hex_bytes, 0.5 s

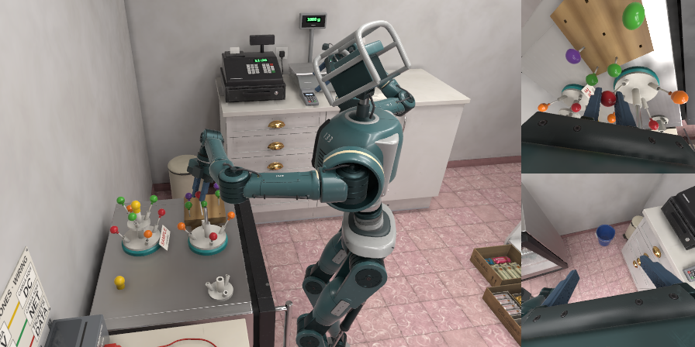R 253 594 1741, -63 75 22, 1 -27 96, 110. L -208 815 1169, -24 94 -24, 83 7 -56, 24. Base. Camera 943, 0 53 85, 100 -1 0

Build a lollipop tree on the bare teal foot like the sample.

80080080080080080000080B89A93B800800800D72800800800
